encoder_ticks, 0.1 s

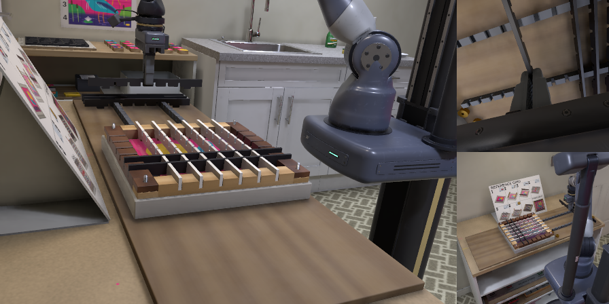R joints 27 45 70 0 64 -31, 532 -242 110, 0 -1 -100, 6 -100 1, 4. Torso joints 534. Base. Camera 740 858 329, -35 -87 -34, -94 34 9
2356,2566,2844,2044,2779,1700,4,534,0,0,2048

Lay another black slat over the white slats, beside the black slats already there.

2296,2524,2914,2046,2754,1759,0,534,0,0,2048
